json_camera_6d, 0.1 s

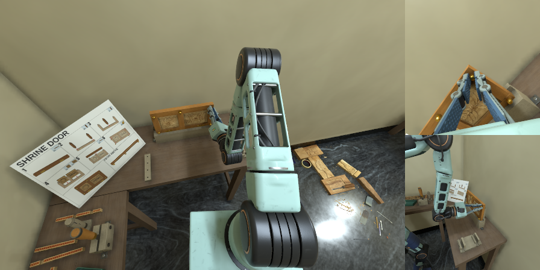R 48 -123 832, -24 -74 63, 75 26 60, 12. Base. Camera 795, 0 -60 -80
{"arm": {"position": [0.048, -0.123, 0.832], "rotation": [0.609, -0.621, -0.493, 0.754, 0.263, 0.602], "gripper": 0.012}, "base": [0.000, 0.000, 0.000]}

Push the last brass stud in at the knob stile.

{"arm": {"position": [0.048, -0.123, 0.832], "rotation": [0.610, -0.620, -0.493, 0.754, 0.263, 0.602], "gripper": 0.026}, "base": [0.000, 0.000, 0.000]}
